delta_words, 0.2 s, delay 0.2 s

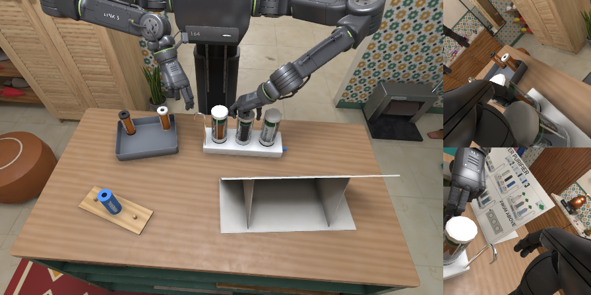R -108 526 575, 0 100 0, 52 0 -86, 70, tips 13 -2 105, 20 80 106, 6 80 106, -8 34 55, -18 33 50. L 92 611 583, 2 100 0, 98 -2 -20, 64, tips 13 0 105, 20 -77 105, 6 -77 106, -9 -34 51, -18 -33 46. Base. Camera 775, 1 80 59, 100 -2 0

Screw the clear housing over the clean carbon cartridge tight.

R right 0 open 1t500499500i500500500m500500500r500500500l500500500 L left 1 away 1 ccw 50 close 3t500497500i500501500m500500500r500500502l501500501 B500500500
